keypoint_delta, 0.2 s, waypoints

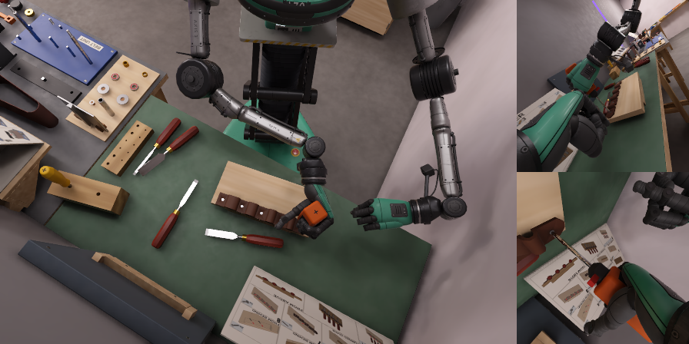R 122 737 87, -60 15 -78, 79 21 -57, 21, tips 17 -9 123, 14 29 90, 5 26 82, -8 24 79, -18 27 82. L 292 805 166, -50 87 -1, 87 50 1, 0, tips 21 -44 81, 18 -48 124, 6 -44 74, -10 -40 66, -22 -39 60. Base. Camera 1732, 3 94 33, 100 -4 0

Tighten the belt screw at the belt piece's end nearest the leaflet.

R501504500511506493489500508t498509502i495494487m500499493r500500490l504498495 L500500500t500500500i499500500r500500500l500500500 B500500500
